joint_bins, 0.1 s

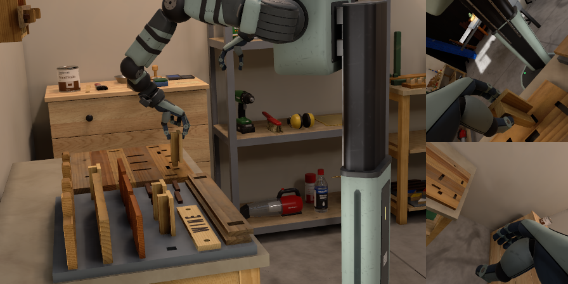R joints 149 77 33 118 52 7 -64, 468 -351 274, 1 0 -100, 98 18 1, 50, tips 13 8 105, 18 71 106, 3 71 105, -10 72 102. L joints 105 -5 -13 73 -61 -48 -101, 445 118 125, 0 -2 -100, 77 63 -1, 28, tips 13 -19 104, 20 -59 106, 5 -60 105, -8 -36 47. Torso joints 832. Base. Camera -515 1731 540, 45 -86 -23, -89 -45 -5

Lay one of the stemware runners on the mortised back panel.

128 128 128 128 128 128 128 159 128 128 128 128 128 128 128 128 128 128 128 128 127 129 130 126 128 126 131 40 128 128 128 128 128 128 128 128 127 128 128 128 128 128 128 128
